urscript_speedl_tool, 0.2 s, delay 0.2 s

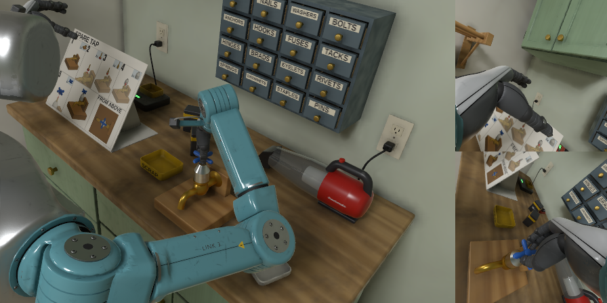R -3 532 787, 0 100 0, -6 0 100, 20, tips 15 28 124, 23 63 125, 7 64 125. L -385 305 1014, 77 28 57, 47 35 -81, 96, tips 15 12 123, 21 -106 124, 4 -106 125. Base. Camera 713, 6 55 84, 99 -11 0

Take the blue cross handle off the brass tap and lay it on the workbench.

speedl(in_tool([0.000, 0.000, -0.021, 0.00, 0.00, 0.00]), a=5) # right
rq_move(243) # right
set_thumb([0.000, 0.000, 0.000]) # right
set_index([0.000, 0.000, 0.000]) # right
set_middle([0.000, 0.000, 0.000]) # right
speedl(in_tool([0.000, 0.000, 0.000, 0.00, 0.00, 0.00]), a=5) # left
rq_move(0) # left
set_thumb([0.000, 0.000, 0.000]) # left
set_index([0.000, 0.000, 0.000]) # left
set_middle([0.000, 0.000, 0.000]) # left
set_base([0.000, 0.000, 0.00])
